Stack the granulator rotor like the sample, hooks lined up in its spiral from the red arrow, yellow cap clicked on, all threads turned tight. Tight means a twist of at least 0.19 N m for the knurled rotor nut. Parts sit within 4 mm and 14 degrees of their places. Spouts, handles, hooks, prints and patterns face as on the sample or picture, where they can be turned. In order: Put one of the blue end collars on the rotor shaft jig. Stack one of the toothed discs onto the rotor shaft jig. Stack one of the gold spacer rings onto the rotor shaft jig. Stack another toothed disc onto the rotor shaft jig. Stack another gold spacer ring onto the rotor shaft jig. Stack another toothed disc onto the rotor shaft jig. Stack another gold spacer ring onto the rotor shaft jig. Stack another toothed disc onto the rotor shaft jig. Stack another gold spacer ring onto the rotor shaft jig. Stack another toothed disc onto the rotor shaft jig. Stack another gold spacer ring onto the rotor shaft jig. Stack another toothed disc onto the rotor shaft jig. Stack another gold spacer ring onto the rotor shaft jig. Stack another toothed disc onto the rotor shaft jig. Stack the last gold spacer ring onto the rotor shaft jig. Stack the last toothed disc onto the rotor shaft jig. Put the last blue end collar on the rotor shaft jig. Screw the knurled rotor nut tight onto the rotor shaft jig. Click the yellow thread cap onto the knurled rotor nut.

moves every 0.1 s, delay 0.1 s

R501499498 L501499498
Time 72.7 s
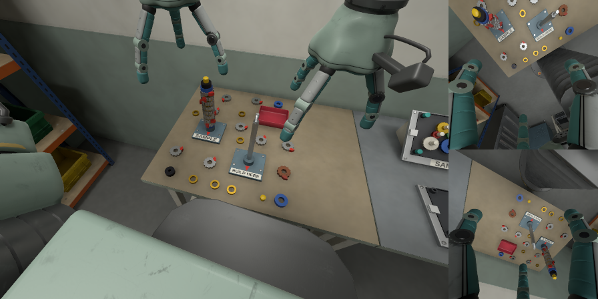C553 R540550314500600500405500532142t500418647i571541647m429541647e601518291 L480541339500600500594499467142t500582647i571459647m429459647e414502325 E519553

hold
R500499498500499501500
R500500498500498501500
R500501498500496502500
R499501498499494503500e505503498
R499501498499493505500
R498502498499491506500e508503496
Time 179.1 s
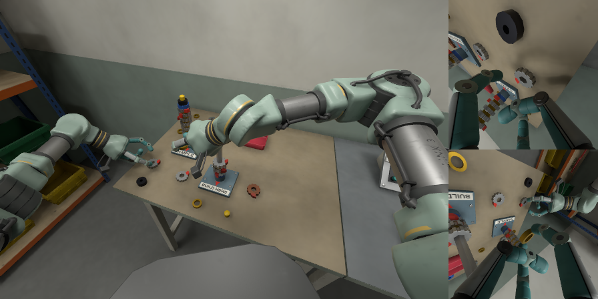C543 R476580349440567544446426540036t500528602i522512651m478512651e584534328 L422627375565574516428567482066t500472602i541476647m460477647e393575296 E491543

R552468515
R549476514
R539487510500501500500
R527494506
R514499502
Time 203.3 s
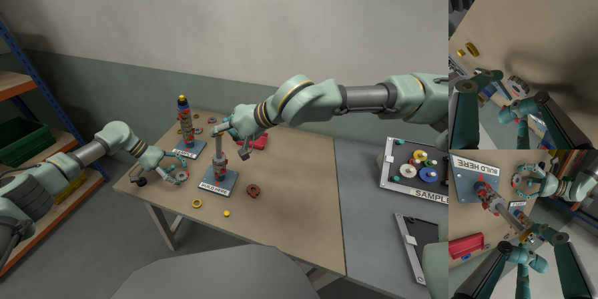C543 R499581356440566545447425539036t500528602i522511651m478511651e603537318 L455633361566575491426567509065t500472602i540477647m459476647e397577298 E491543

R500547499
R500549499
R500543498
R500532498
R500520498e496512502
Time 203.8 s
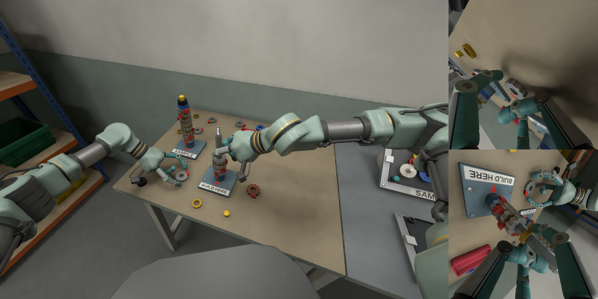C543 R499600356440566545447425539036t500528602i522511651m478511651e603551319 L455634361566575491426567509065t500472602i540477647m459476647e397578298 E491543

R500509499e499504501
hold
hold
R500499499
hold
Ri504502500m496502500
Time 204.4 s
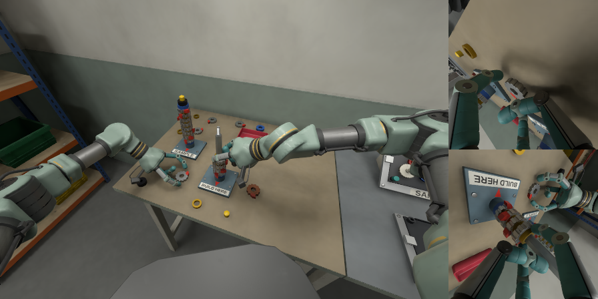C543 R499603356440566545447425539036t500528602i523511651m478511651e603553320 L455634361566575492426567509065t500472602i540477647m459476647e397578298 E491543

hold
hold
Ri503502499m497502499
Ri503503499m497502499
Rm497503499
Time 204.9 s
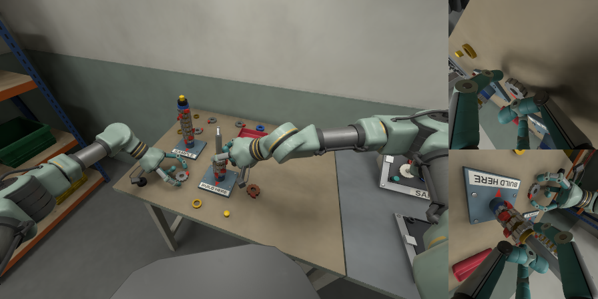C543 R499603356440566545447425539043t500528602i527514650m474514650e603553320 L455634361566575492426567509065t500472602i540477647m459476647e397578298 E491543

Ri503503499
Ri503502499m497502499
Ri503502499m497502499
Ri503502499m497502499
Ri503502499m497502499
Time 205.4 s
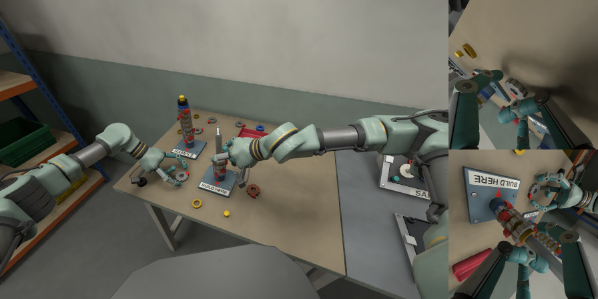C543 R499603356440566545447425539050t500528602i531518649m470517649e603553320 L455634361566575492426567509065t500472602i540477647m459476647e397578298 E491543

Ri501501499m497502499
Ri500500499m499501499
Ri499500499m500500499
Ri499499499m501499499 Li491505500m508505500
Li495503503m505503503
Li495503502m505503502
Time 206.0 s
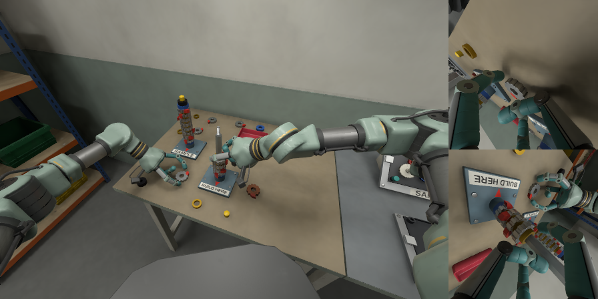C543 R499603356440566545447425539050t500528602i531518647m469518647e603553320 L455634361566575492426567509058t500472602i535480648m464479648e397578298 E491543

Li494503502m506503502
Li492504501m508505501
Li492505500m508505500
Li491505499m509505499
Li490506499m510506499
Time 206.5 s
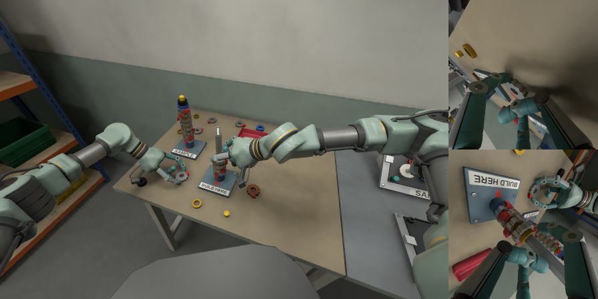C543 R499603356440566545447425539050t500528602i531518647m469518647e603553320 L455634361566574492426567509049t500472602i530483650m470483650e397578298 E491543

hold
Li490504498m509504498
Lm509503498
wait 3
R503495496 L499496499
R508489493 L499492498500499500500
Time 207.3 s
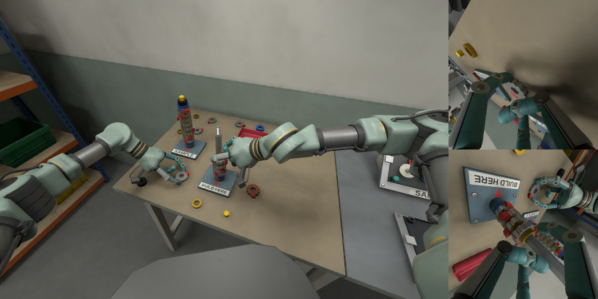C543 R499603356440566545447425539050t500528602i531518647m469518647e603552320 L455634361566574491426567509047t500472602i529485651m471484651e397578298 E491543

R518480487 L500487498500497500500
R527472484 L502482497501494499500
R538465485499500499500 L504477496501489499500
R546462491 L506472495500484499500
R551462497 L509467495500480499500
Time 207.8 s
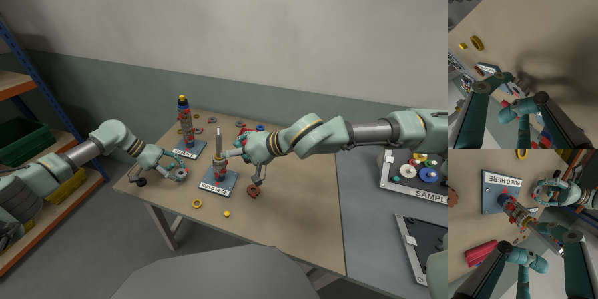C543 R512591351440566545446425539050t500528602i531517647m469518647e615544310 L456627360567574500426567501046t500472602i529487650m470486650e390575294 E491543

R553463501499500499500 L510464494500478498500
R554464504498500498500 L511463494500478498500
R554464505 L511463494500478498500e482477489
R554464505 L512462494500478498500e485472492
R554464505499499499500 L512462494501477498500e488470494
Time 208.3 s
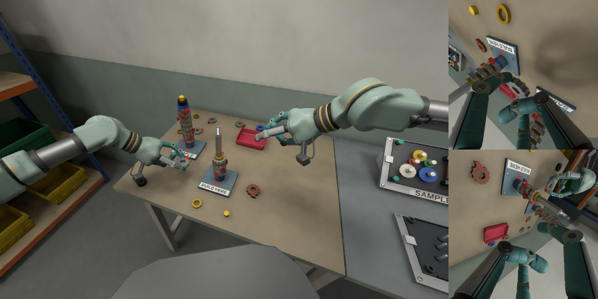C543 R536576353442568544445427540050t500528602i531517647m469518647e630539290 L460611359565573522431568476046t500472602i529487650m470486650e381565289 E491543

R555465506 L512461494501477498500e491469496
R554465506499500498500 L512460494500477498500e496471499
R551467506499500498500 L512460494500478499500
R545469505 L513459494500478499500
R535477503499500499500 L513461494500477499500
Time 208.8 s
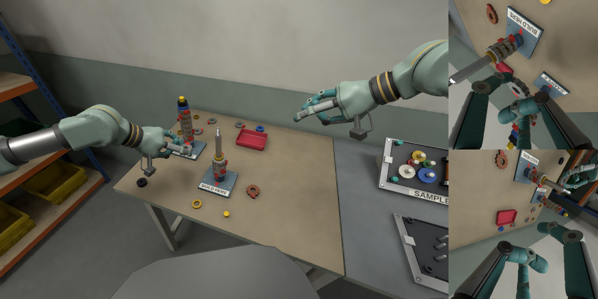C543 R559563356443570543443428541050t500528602i531517647m469518647e636540279 L465596358554572544444570455046t500472602i529487650m470486650e378553288 E491543

R524484502 L514460494500477498500
R512491501 L515459494501477498500
R504495500 L518459494501477499500
L523462493501477499500
L529466493501477499500
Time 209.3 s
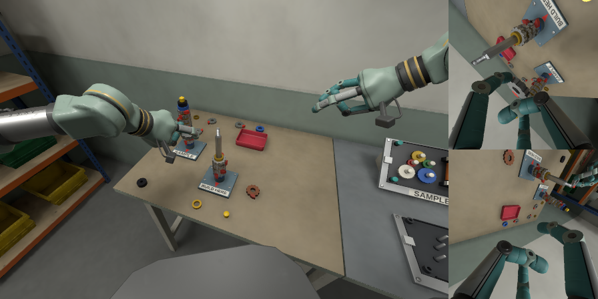C543 R566559357443570542443429542050t500528602i531517647m469518647e637540277 L473578356536571561463571440046t500472602i529487650m470486650e386538294 E491543

L536473494501477499500
L541479495501477499500e562454525
L543486496500478499500e568457522
L541491496501480499500e567464517
L531496496501484499500e555477513
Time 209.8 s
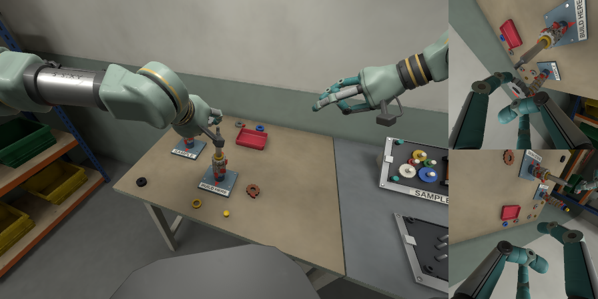C543 R565557357443570542443429542050t500528602i531517647m469518647e636540278 L489569355515570570486572432046t500472602i529487650m470486650e411517304 E491543

L520499497501489500500
L508501498
hold
hold
hold
